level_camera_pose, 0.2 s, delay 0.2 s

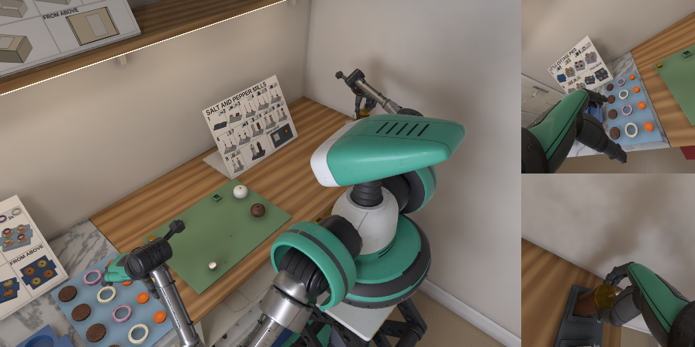R 458 900 1473, 4 100 -1, 80 -2 59, 45, tips 15 14 124, 24 74 125, 6 75 123, -10 43 56, -22 42 51. L -296 799 520, 0 100 0, 88 0 -47, 96, tips 15 12 123, 21 -106 124, 4 -106 125, -13 -107 122, -28 -104 102. Base. Camera 1037, 0 65 76, 100 0 0
R615725618504600499580498559045t500500500i500500500m500500500r500500500l500500500 L426700380500600500588500453096t500500500i500500500m500500500r500500500l500500500 B500500500

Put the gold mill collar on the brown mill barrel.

R615726618503600498580498559055t500494500i500507500m500508501r500499502l500500501
